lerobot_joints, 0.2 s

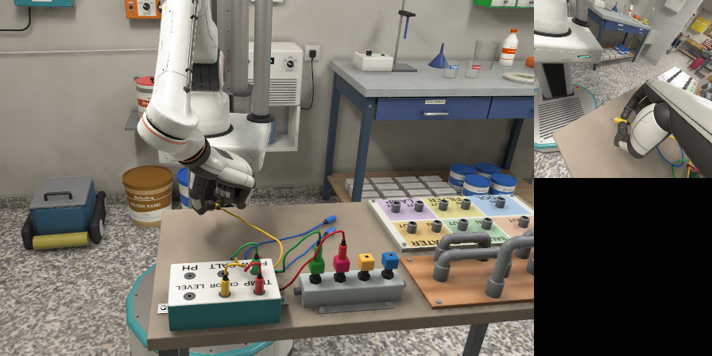R joints -6 34 97 -126 -99 79, 479 116 41, -17 -14 -98, -66 75 1, 0, tips 24 52 154, 26 79 156, 9 63 89, -14 60 80, -31 59 72. Torso joints 527. Base. Camera 1348 288 547, -90 -7 -43, -9 100 3
{"j1.pos": -6.5, "j2.pos": 34.0, "j3.pos": 96.6, "j4.pos": -125.8, "j5.pos": -98.9, "j6.pos": 79.2, "grip.pos": 0, "thumb_x.pos": 24.2, "thumb_y.pos": 51.8, "thumb_z.pos": 154.0, "index_x.pos": 26.0, "index_y.pos": 79.0, "index_z.pos": 155.9, "middle_x.pos": 9.4, "middle_y.pos": 62.6, "middle_z.pos": 89.4, "ring_x.pos": -14.5, "ring_y.pos": 59.8, "ring_z.pos": 80.2, "little_x.pos": -31.2, "little_y.pos": 59.3, "little_z.pos": 72.2, "t1.pos": 526.6, "forward.pos": 0.0, "left.pos": 0.0, "turn_left.pos": 0.0}

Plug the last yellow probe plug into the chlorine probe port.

{"j1.pos": -3.2, "j2.pos": 32.1, "j3.pos": 99.3, "j4.pos": -119.4, "j5.pos": -97.0, "j6.pos": 72.9, "grip.pos": 0, "thumb_x.pos": 26.2, "thumb_y.pos": 63.8, "thumb_z.pos": 148.5, "index_x.pos": 28.0, "index_y.pos": 68.4, "index_z.pos": 151.0, "middle_x.pos": 9.4, "middle_y.pos": 63.2, "middle_z.pos": 88.8, "ring_x.pos": -14.4, "ring_y.pos": 61.7, "ring_z.pos": 79.3, "little_x.pos": -30.7, "little_y.pos": 59.3, "little_z.pos": 71.8, "t1.pos": 526.5, "forward.pos": 0.0, "left.pos": 0.0, "turn_left.pos": 0.0}
